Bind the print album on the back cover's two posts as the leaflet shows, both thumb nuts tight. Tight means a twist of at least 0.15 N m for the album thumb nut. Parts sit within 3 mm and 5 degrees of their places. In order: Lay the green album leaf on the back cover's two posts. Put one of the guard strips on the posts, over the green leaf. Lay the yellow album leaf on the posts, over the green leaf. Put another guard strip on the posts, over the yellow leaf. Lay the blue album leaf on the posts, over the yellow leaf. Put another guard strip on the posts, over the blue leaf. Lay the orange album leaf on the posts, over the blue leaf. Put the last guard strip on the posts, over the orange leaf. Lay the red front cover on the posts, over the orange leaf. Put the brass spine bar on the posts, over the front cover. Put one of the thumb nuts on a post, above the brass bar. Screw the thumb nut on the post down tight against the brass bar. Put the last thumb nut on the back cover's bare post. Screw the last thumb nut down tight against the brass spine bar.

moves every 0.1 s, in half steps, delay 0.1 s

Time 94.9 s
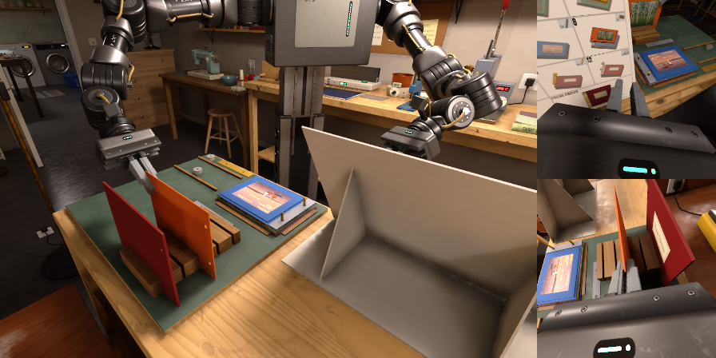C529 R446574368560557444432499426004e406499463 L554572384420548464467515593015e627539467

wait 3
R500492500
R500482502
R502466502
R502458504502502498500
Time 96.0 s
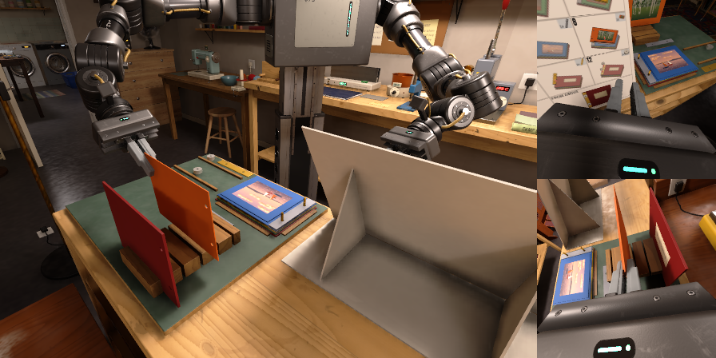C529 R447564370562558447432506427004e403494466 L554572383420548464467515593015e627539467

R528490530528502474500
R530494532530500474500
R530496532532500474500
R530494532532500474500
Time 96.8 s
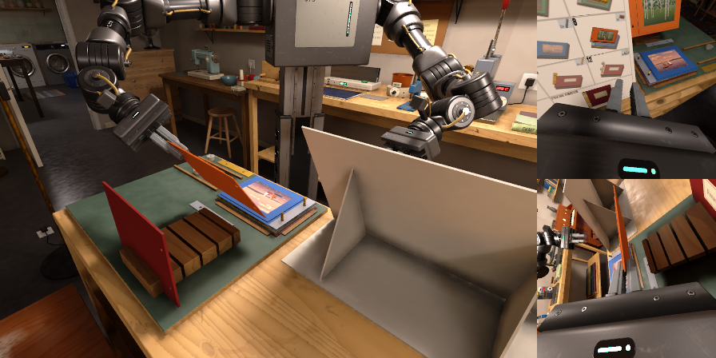C529 R459561382581550469442557442004e403496467 L555572383420548464467515593015e627539467

R528494532532500474500
R530498532532502474500
R530506530532502474500
R530514532532502474500
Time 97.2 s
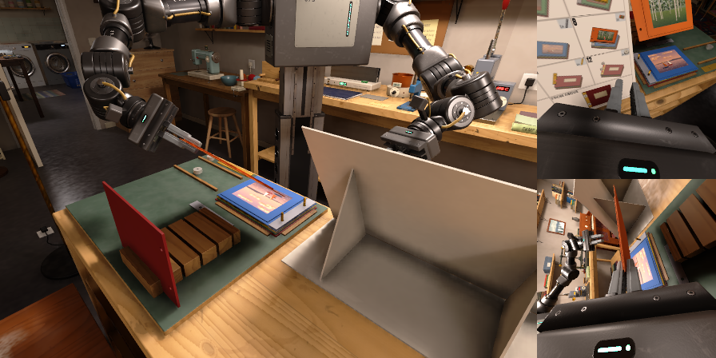C529 R465560389589540478454578457004e403499467 L554572383420548464467515593015e627539467

R530526530532504476500
R530534530534504476500
R532538530534504476500
R532538532534506476500
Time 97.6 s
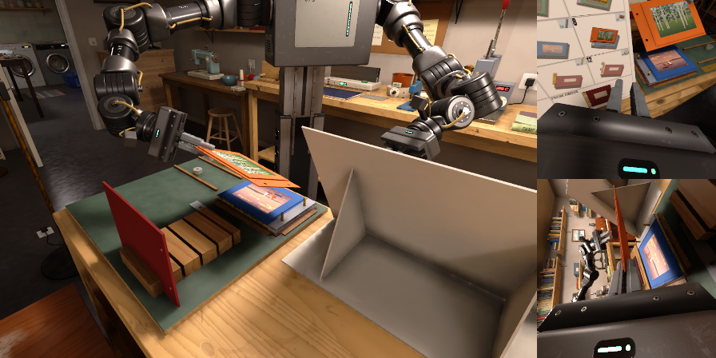C529 R471565395594529484468592478004e404506468 L554572384420548464467515593015e627539467

R530538530534506478500
R530540530532504478500
R524542526528504480500
R521544522523504484500
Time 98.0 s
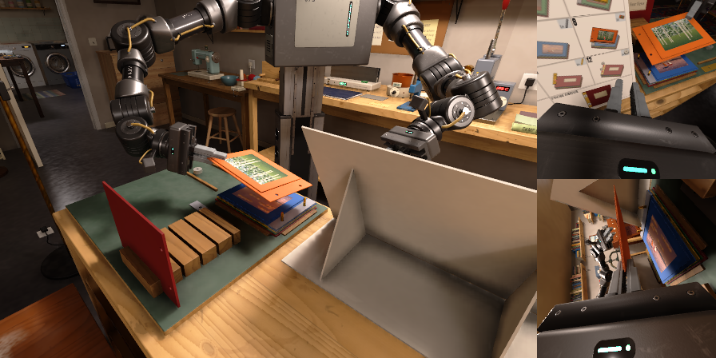C529 R476573401597518486481598500004e406516469 L554572384420548464467515593015e627539467

R513540515517502489500
R509536509511502493500
R504526504
R504518500
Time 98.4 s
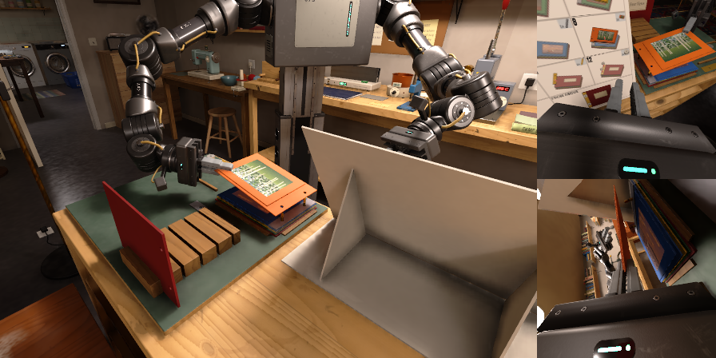C529 R479580403598513486488599510004e409525470 L554572383420548464467515593015e627539467

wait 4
R500500502
hold
hold
R500498500
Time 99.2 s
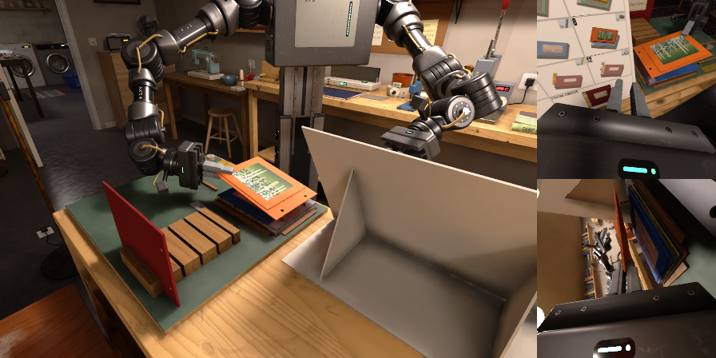C529 R479583403598513486489599511004e410527470 L554572384420548464467515593015e627539467

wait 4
R500500502
hold
R500502502
R500504502500498500500
R502506500
R502508500502500502500
R502508500504500504500
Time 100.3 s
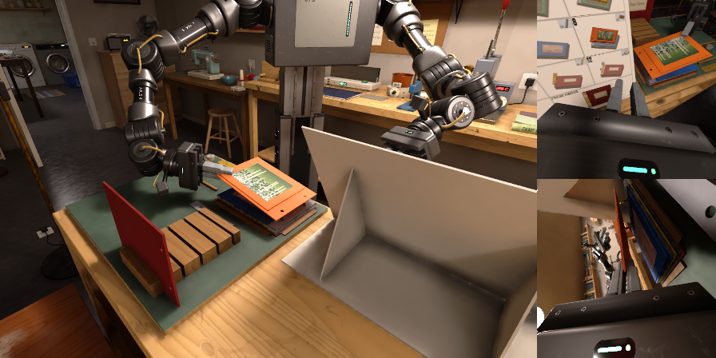C529 R479584403598513486488599511004e410528469 L554572384420548464467515593015e627539467

R502502498506500504500
R502496498508500507500
R502494498507500509500
R502492498505500508500
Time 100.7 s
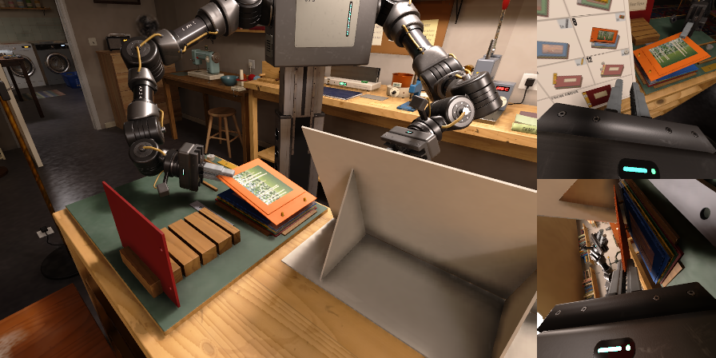C529 R479585403598517487485598515004e410526469 L554572383420548464467515593015e627539467

R502496500504500504500
hold
hold
hold
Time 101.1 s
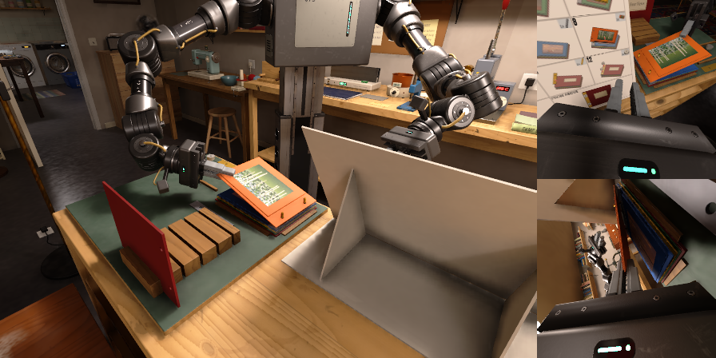C529 R480584403597521487481597517004e409523468 L555572383420548464467515593015e627539467

hold
R500500502500500502500
R500500502500502506510
R500504502497502510508
R500506504497504514518
